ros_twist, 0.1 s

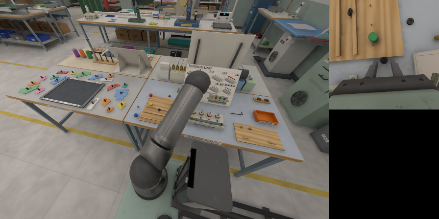R -33 -591 26, 44 0 -90, 0 -100 0, 37. Base. Camera -49 75 735, 16 -62 -77, -97 -25 0

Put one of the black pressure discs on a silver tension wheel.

twist: {linear: {x: 0.011, y: -0.003, z: -0.024}, angular: {x: 0.00, y: 0.00, z: 0.00}}
gripper: {position: 0.037}
cmd_vel: {linear: {x: 0.000, y: 0.000}, angular: {z: 0.00}}
